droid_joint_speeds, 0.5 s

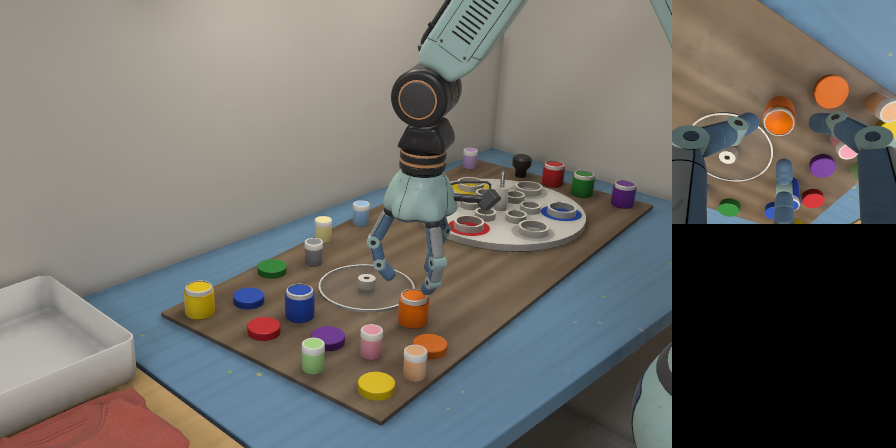R joints -13 15 125 -4 30 -74, 353 85 88, 0 0 -100, 0 100 0, 55, tips 0 -36 147, 30 18 146, -30 18 146. Torso joints 230. Base. Camera -217 971 628, 57 -71 -41, -78 -63 1

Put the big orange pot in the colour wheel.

[0.03, 0.09, -0.01, 0.00, -0.08, -0.03, 0.61, 0.000, 0.000, 0.000, 0.000, 0.000, 0.000, 0.000, 0.000, 0.000, 0.000, 0.000, 0.000, 0.000]
